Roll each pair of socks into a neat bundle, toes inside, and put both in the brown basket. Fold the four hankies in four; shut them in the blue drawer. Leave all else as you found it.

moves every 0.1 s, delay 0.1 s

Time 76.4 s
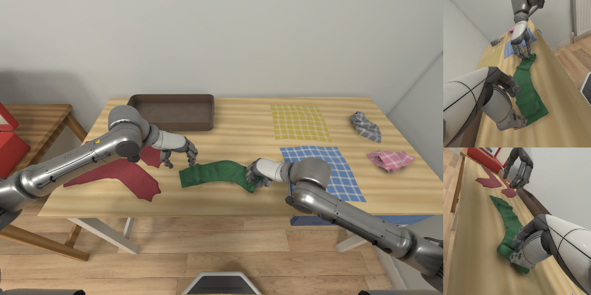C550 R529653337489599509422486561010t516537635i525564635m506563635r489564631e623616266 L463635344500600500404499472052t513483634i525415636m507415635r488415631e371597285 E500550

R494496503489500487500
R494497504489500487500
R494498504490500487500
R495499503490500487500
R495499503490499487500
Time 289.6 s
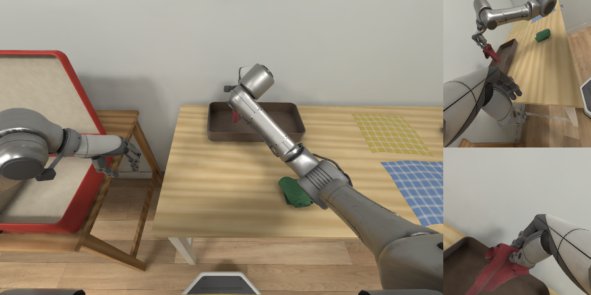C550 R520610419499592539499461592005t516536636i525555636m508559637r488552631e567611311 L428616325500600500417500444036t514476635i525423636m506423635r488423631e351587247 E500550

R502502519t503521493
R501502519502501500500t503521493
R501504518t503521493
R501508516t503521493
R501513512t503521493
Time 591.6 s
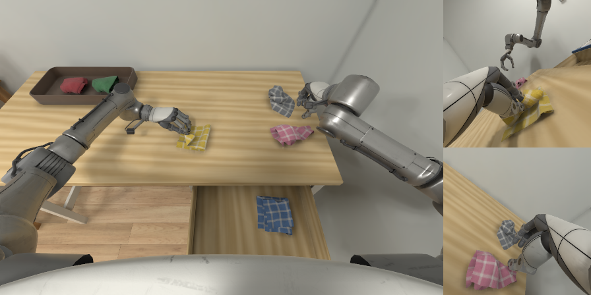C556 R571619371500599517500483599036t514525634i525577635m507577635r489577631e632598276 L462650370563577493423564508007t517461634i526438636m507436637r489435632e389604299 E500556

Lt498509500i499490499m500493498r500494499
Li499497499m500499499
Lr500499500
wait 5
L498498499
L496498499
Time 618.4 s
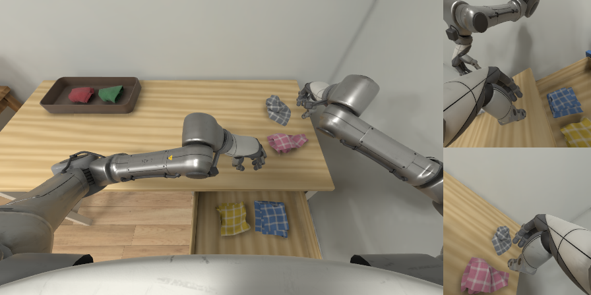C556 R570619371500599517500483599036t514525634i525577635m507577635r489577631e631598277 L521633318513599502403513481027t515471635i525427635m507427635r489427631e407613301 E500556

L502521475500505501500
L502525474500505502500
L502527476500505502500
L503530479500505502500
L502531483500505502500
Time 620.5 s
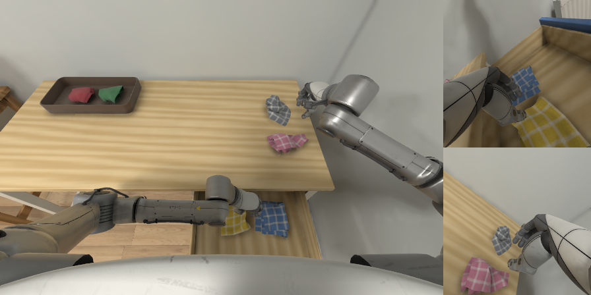C556 R570619371500599517500483599036t514525634i525577635m507577635r489577631e631598277 L523689299500600500400500500030t515472635i525426635m507426635r489426631e413629284 E500556

L499512499
L500515500
L500516500
L499516499
L499516499
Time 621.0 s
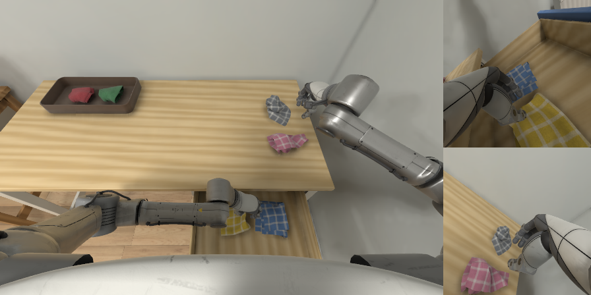C556 R570619371500599517500483599036t514525634i525577635m507577635r489577631e631598277 L523697299500600500400500500030t515472635i525426635m507426635r489426631e415631282 E500556

L499516500
L499513500
L499509499
hold
L500501499
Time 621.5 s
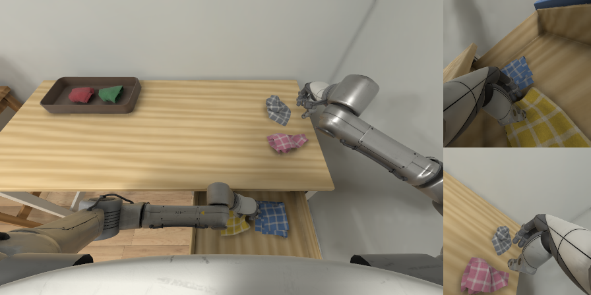C556 R570619371500599517500483599036t514525634i525577635m507577635r489577631e631598277 L523704299500600500400500500030t515472635i525426635m507426635r489426631e416632280 E500556

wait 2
L499499499
Lt501496500i500502500m500502500r500501500
Lt501493500i500505500m500505500r500504500
L499499499i500505500m500505500
Lt501494500i500505500m500505500r500504500
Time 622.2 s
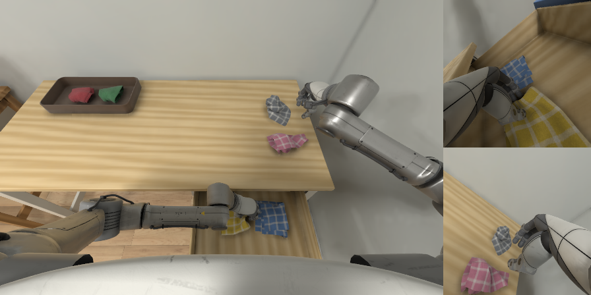C556 R570619371500599517500483599036t514525634i525577635m507577635r489577631e631598277 L523704299500600500400500500022t515468635i525429635m507429635r489428631e416632280 E500556

Lt501495500i500505500m500505500r500504500
Lt501495500i500505500m500505500r500504500
Lt501495500i500505500m500505500r500504500
Lt501495500i500506500m500505500r500504500
Lt501495500i500506500m500506500r500504500
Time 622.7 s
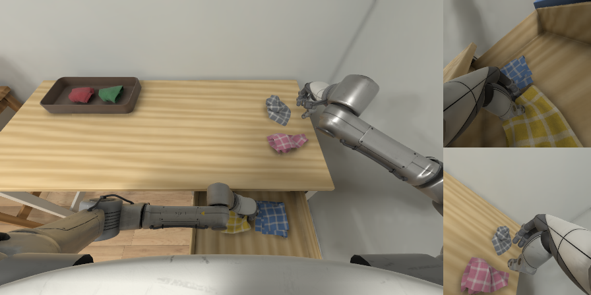C556 R570619371500599517500483599036t514525634i525577635m507577635r489577631e631598277 L523704299500600500400500500007t517461635i525437636m507437636r489434631e416632280 E500556

Lt501495500i500506500m500506500r500504500
Lt501494500i500506500m500506500r500504500
Lt501493499i499507499m500507499r500504500
Lt501492499i499507498m500507499r500505500
Lt501491497m499504498r500506500
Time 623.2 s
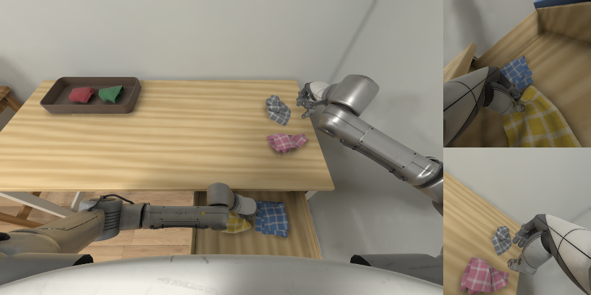C556 R570619371500599517500483599036t514525634i525577635m507577635r489577631e631598277 L523704299500600500400500500000t517458636i526443636m507443637r489441631e416632280 E500556

Lt502485495i498508497m499505497r500507500
Lt503479493i497511496m499507496
Lt503479493i497512496
L498500499t503479493
Lt503479493
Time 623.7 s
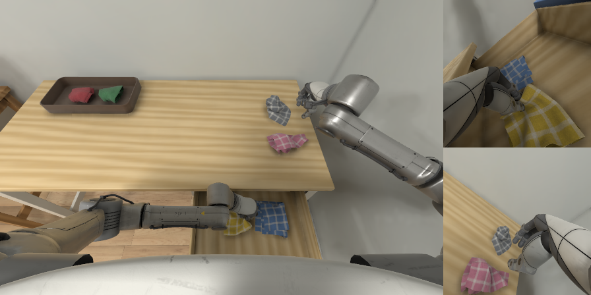C556 R570619371500599517500483599036t514525634i525577635m507577635r489577631e631598277 L523704299500600500400500500000t517457636i526445636m506444636r489448631e416632280 E500556

Lt503479493
L498499499t503479493
Lt503479493
Lt503479493
L498500499t503479493
Lt503479493
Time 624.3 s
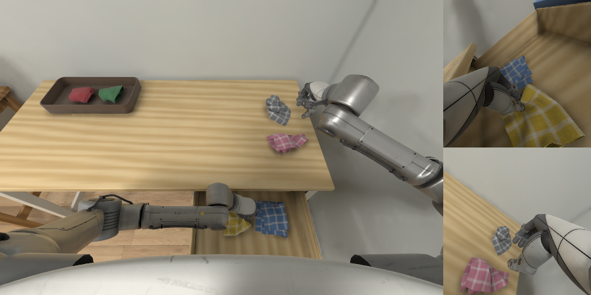C556 R570619371500599517500483599036t514525634i525577635m507577635r489577631e631598277 L523704299500600500400500500000t517457636i526445636m506444636r489448631e415632280 E500556

Lt503479493
Lt503479493
Lt503479493
Lt503479493
Lt503479493
Lt503479493
Lt503479493
Lt503479493
Lt503479493
Lt503479493
Lt503479493
Lt503479493
L499499499t503479493
L498495499t503479493
L497490499t503479493
L496486500t503479493
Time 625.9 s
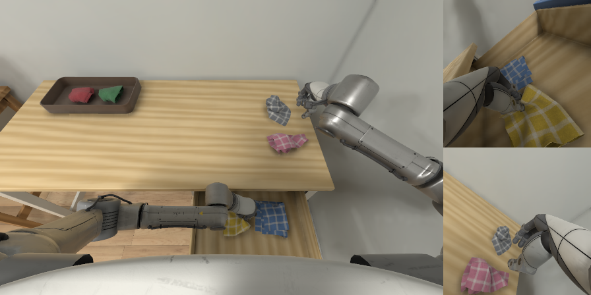C556 R570619371500599517500483599036t514525634i525577635m507577635r489577631e631598277 L522702299500600500400500500000t517457636i526445636m506444636r489448631e414631280 E500556

L495482499t503479493
L494480498t503479493
L493480499t503479493
L492480499500500501500t503479493
L492480498t503479493
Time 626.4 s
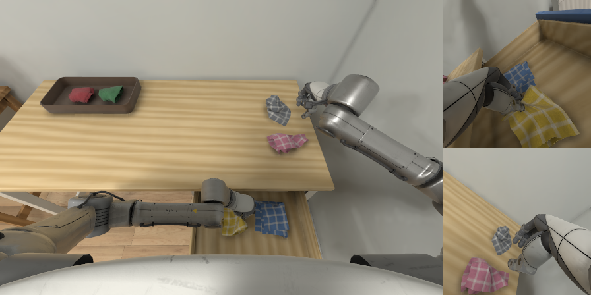C556 R570619371500599517500483599036t514525634i525577635m507577635r489577631e631598277 L519692299500600500400500500000t517457636i526445636m506444636r489448631e409629282 E500556

L492481498t503479493
L492482497t503479493
L490482496t503479493
L489482496t503479493
L490482496t503479493
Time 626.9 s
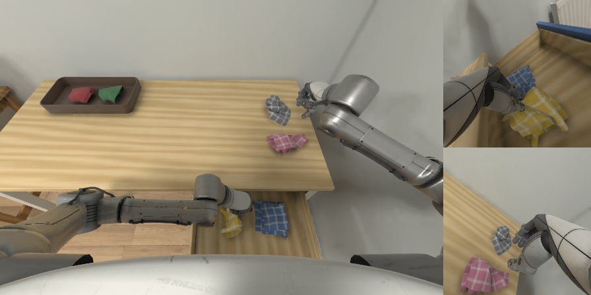C556 R570619371500599517500483599036t514525634i525577635m507577635r489577631e631598277 L515683298500600500400500500000t517457636i526445636m506444636r489448631e405626283 E500556

L489483495t503479493
L488483494t503479493
L488484495t503479493
L490487496t503479493
L493491496t503479493
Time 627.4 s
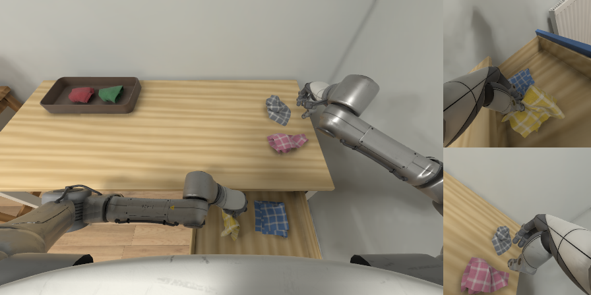C556 R571619371500599517500483599036t514525634i525577635m507577635r489577631e631598277 L509673295500600500400500500000t517457636i526445636m506444636r489448631e397623284 E500556

Lt503479493
Lt503479493
L499499499t503479493
Lt503479493
Lt503479493
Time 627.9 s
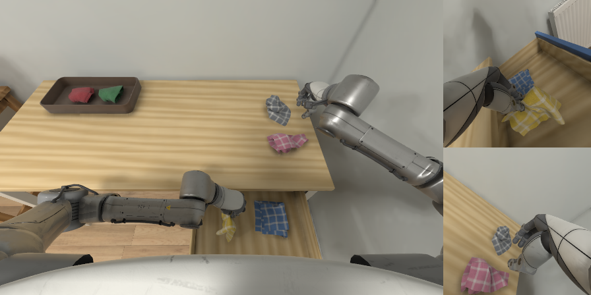C556 R571619371500599517500483599036t514525634i525577635m507577635r489577631e631598277 L508672295499600500400499500000t517457636i526445636m506444636r489448631e397622284 E500556

Lt503479493
Lt503479493
Lt503479493
Lt503479493
Lt503479493
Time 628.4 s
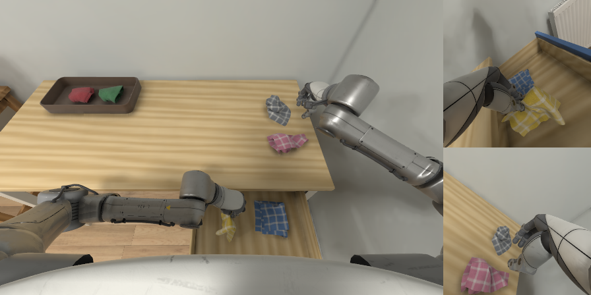C556 R571619371500599517500483599036t514525634i525577635m507577635r489577631e631598277 L508672295499600500400499500000t517457636i526445636m506444636r489448631e397622284 E500556

Lt503479493
Lt503479493
Lt503479493
Lt503479493
Lt503479493
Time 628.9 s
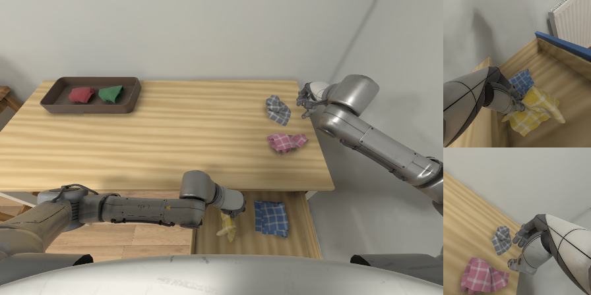C556 R571619371500599517500483599036t514525634i525577635m507577635r489577631e631598277 L508672295499600500400499500000t517457636i526445636m506444636r489448631e397622284 E500556

Lt503479493
L499500499t503479493
L497500496t503479493
L494499492t503479493
L491499487t503479493
L489500484t503479493
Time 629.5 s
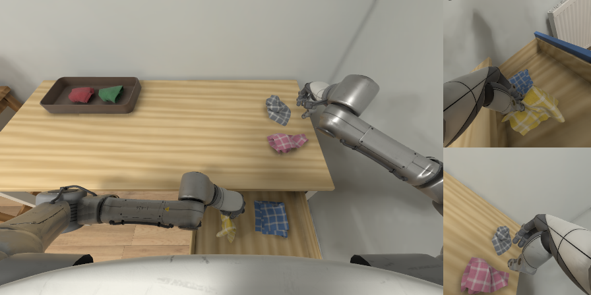C556 R570619371500599517500483599036t514525634i525577635m507577635r489577631e631598277 L506672293499600500400499500000t517457636i526445636m506444636r489448631e394622281 E500556

L489500483t503479493
L489499482t503479493
L489499483t503479493
L490500482t503479493
L490500482t503479493
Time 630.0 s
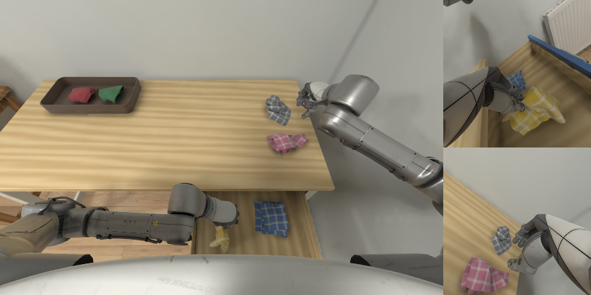C556 R571619371500599517500483599036t514525634i525577635m507577635r489577631e631598277 L501672284500600500400500500000t517457636i526445636m506444636r489448631e389623273 E500556

L490500482t503479493
L491502483500500501500t503479493
L491505483500500503500t503479493
L492506483500500504500t503479493
L493508484500500504500t503479493
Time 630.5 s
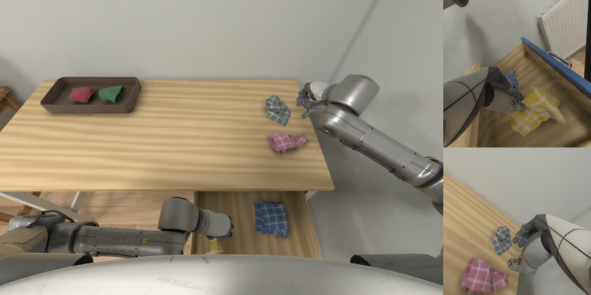C556 R571619371500599517500483599036t514525634i525577635m507577635r489577631e632598277 L496674275497600500400497500000t517457636i526445636m506444636r489448631e386624265 E500556

L496511486500500504500t503479493
L499512488500500505500t503479493
L508510493500500505500t503479493
L516507497500500504500t503479493
L519504499500500503500t503479493
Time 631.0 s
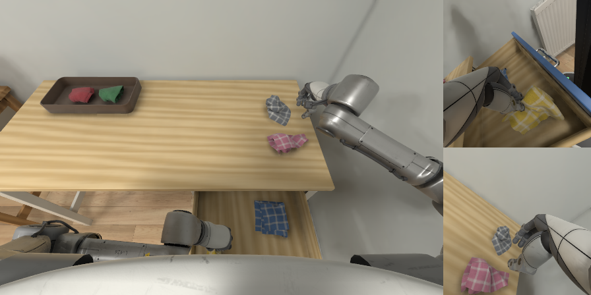C556 R571619371500599517500483599036t514525634i525577635m507577635r489577631e632598277 L497680269489599500401489500000t517457636i526445636m506444636r489448631e392629263 E500556

L519503499500500503500t503479493
L519503498t503479493
L519503498501500502500t503479493
L518504498501500502500t503479493
L518504498500500501500t503479493
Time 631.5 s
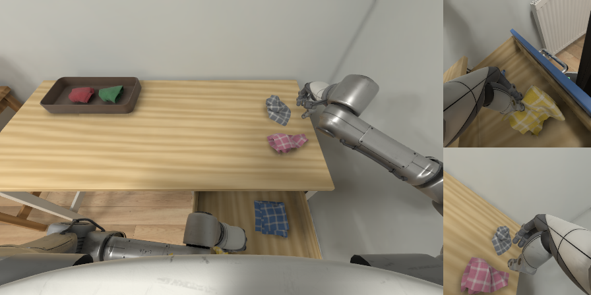C556 R571619371500599517500483599036t514525634i525577635m507577635r489577631e631598277 L507682269484599501401484500000t517457636i526445636m506444636r489448631e405635265 E500556

L518504499t503479493
L518504499t503479493
L518505498t503479493
L518505498t503479493
L518505498t503479493
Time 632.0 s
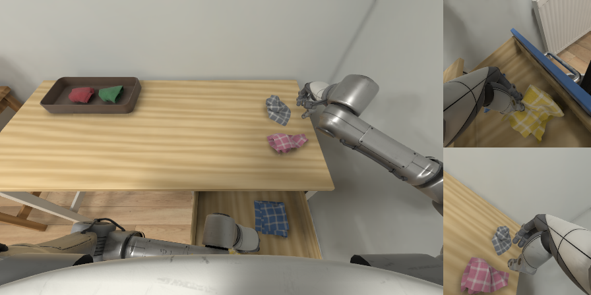C556 R570619371500599517500483599036t514525634i525577635m507577635r489577631e631598277 L517685268483598500402483500000t517457636i526445636m506444636r489448631e416638266 E500556

L518505498t503479493
L517505498t503479493
L517505499t503479493
L518505499t503479493
L518505498t503479493
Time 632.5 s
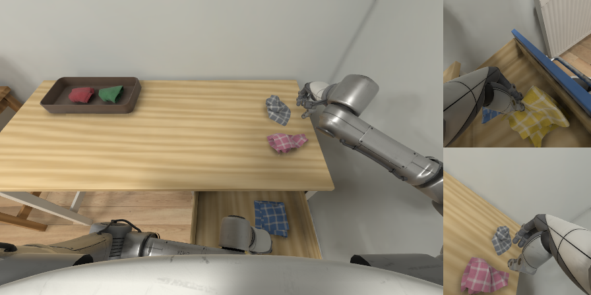C556 R570619371500599517500483599036t514525634i525577635m507577635r489577631e631598277 L527688268483598500402483500000t517457636i526445636m506444636r489448631e426640266 E500556

L517505498t503479493
L517505498t503479493
L518505498500500499500t503479493
L517506498t503479493
L517506497t503479493
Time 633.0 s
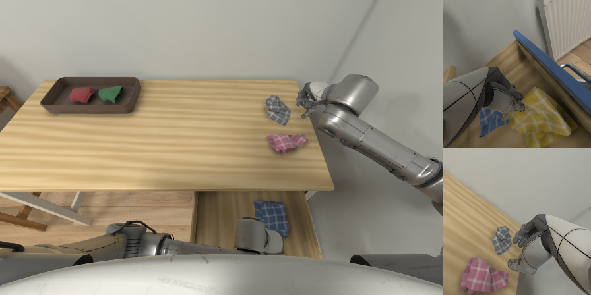C556 R570619371500599517500483599036t514525634i525577635m507577635r489577631e631598277 L538691267483599500401483500000t517457636i526445636m506444636r489448631e435641265 E500556

L517505497500500498500t503479493
L514504498t503479493
L509503499t503479493
L504502499t503479493
Lt503479493
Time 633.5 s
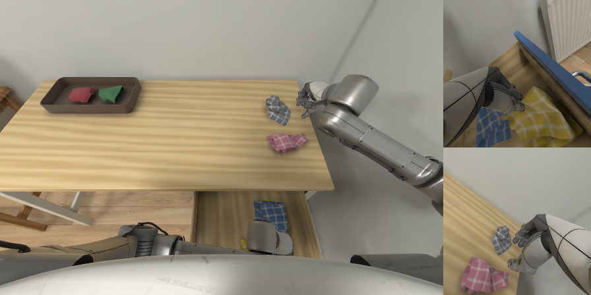C556 R570619371500599517500483599036t514525634i525577635m507577635r489577631e631598277 L545694267484599500401484500000t517457636i526445636m506444636r489448631e441641264 E500556

Lt503479493
Lt503479493
Lt503479493
L502500499t503479493
L505501499t503479493
L508502499501499499500t503479493
L510504500t503479493
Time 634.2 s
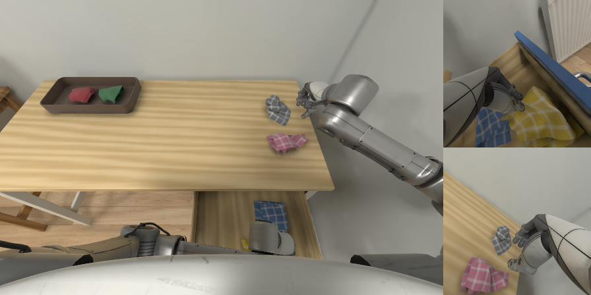C556 R570619371500599517500483599036t514525634i525577635m507577635r489577631e631598277 L547695267485599500401485500000t517457636i526445636m506444636r489448631e443641264 E500556

L511504499500500498500t503479493
L511504499t503479493
L510504500500500498500t503479493
L511504500t503479493
L511505499t503479493e510497506
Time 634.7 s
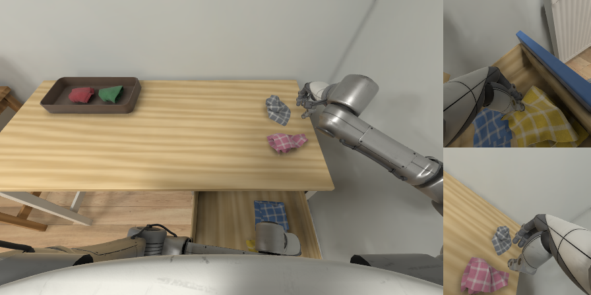C556 R570619371500599517500483599036t514525634i525577635m507577635r489577631e631598277 L553697267487599500401487499000t517457636i526445636m506444636r489448631e448641263 E500556

L511505499500500498500t503479493e509496510
L511505500t503479493e508496509
L511504500500500497500t503479493e508497507
L510505500500500496500t503479493e506497507
L509505500500500495500t503479493e504497507
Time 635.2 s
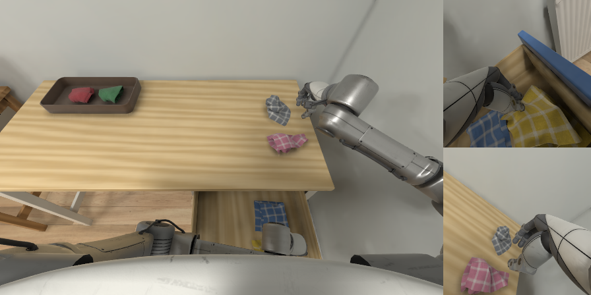C556 R570619371500599517500483599036t514525634i525577635m507577635r489577631e631598277 L560701267491600500400491499000t517457636i526445636m506444636r489448631e453639267 E500556

L510505499500500494500t503479493e504497505
L509505499501500495500t503479493e504498504
L507505500501500496500t503479493e504499502
L505503500500500497500t503479493
L502502499500500498500t503479493
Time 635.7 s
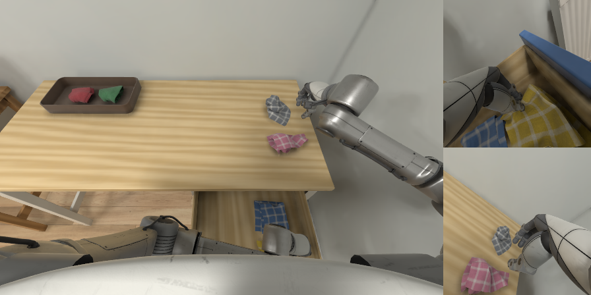C556 R570619371500599517500483599036t514525634i525577635m507577635r489577631e631598277 L565704267499600501400499499000t517457636i526445636m506444636r489448631e454638269 E500556

L500500499t503479493
Lt503479493
Lt503479493
Lt503479493
Lt503479493
Lt502482494i497509497m500505498r500499500
Lt500494497i499496501m500496499r500491501
Lt499508498i499488500m500487499r500486501
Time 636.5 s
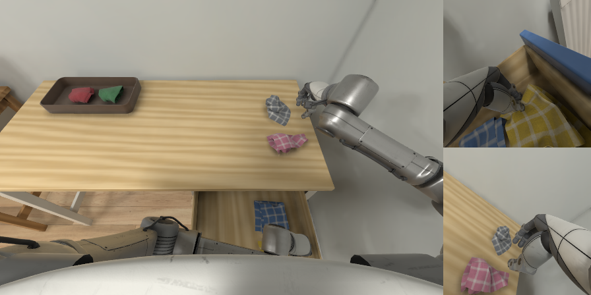C556 R570619371500599517500483599036t514525634i525577635m507577635r489577631e631598277 L566704267500600501400500499000t517457636i526444636m507444636r489446631e454639268 E500556

Lt498513498i500484500m500486499r500483500
Lt498516499i499487498m500487500
Lt499509500m500494500r500493499
Lm500498500r500497500
hold
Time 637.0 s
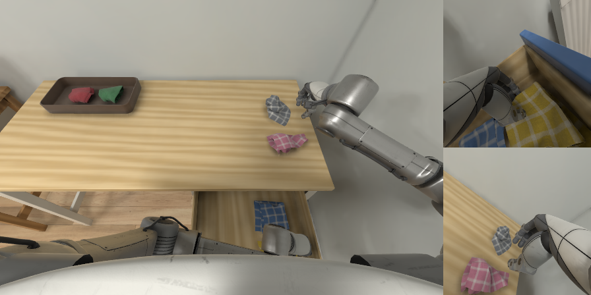C556 R570619371500599517500483599036t514525634i525577635m507577635r489577631e631598277 L566704267500600501400500499026t515471634i525428635m507428635r489428631e454639268 E500556

Lt500499500
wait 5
L500498499
L501495499499500500500
L501494499
hold
hold
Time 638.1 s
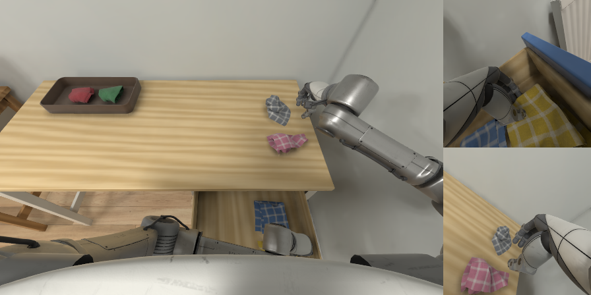C556 R570619371500599517500483599036t514525634i525577635m507577635r489577631e631598277 L566703267500600500400500499026t515470634i525428635m507428635r489428631e455638269 E500556

hold
L498491500
L498481500
L497471500e496495515
L496464500e496490527
L494462502500500499500e494490526
